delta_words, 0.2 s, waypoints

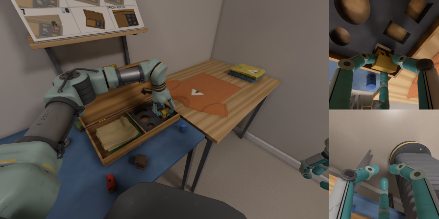R 408 365 153, 0 100 0, -70 0 -71, 23, tips 0 -20 147, 17 9 146, -17 9 146. L -4 450 525, 13 98 12, -18 -9 98, 36, tips 0 26 146, 22 -12 146, -23 -14 146. Base. Head 15 40. Camera 525, 0 64 76, 100 0 0

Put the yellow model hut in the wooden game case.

R right 0 cw 1 open 1t500500500i500500500m499501500 L left 2 down 15 tipaway 0 close 15t500493497i497502499m508508496 B500500500
